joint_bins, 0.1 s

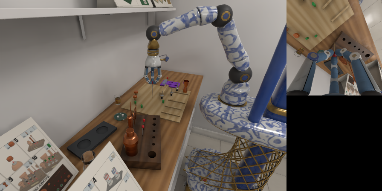R joints -31 25 6 85 -1 71 -86, 455 292 260, -2 2 -100, -54 84 3, 7, tips 0 -10 146, 10 6 146, -11 7 146. Torso joints 531. Base. Camera 44 969 616, 50 -71 -49, -82 -57 -1

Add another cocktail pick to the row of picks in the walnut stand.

122 135 132 120 124 129 124 0 128 128 128 128 128 128 128 128 128 128 128 128 128
